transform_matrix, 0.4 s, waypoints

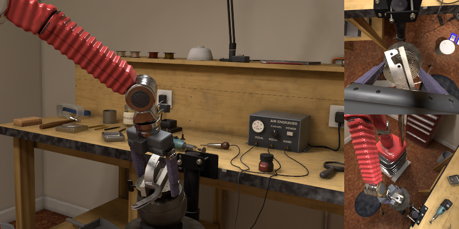R 436 474 145, -1 32 -95, 98 -17 -7, 116. Camera 1026 -427 510, -51 84 -16, 85 52 3
matrix: 0.183 0.983 -0.011 0.436 0.933 -0.170 0.318 0.474 0.311 -0.069 -0.948 0.145; gripper: 0.116

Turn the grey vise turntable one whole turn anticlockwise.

matrix: -0.546 0.838 -0.015 0.436 0.790 0.521 0.324 0.474 0.279 0.165 -0.946 0.146; gripper: 0.108
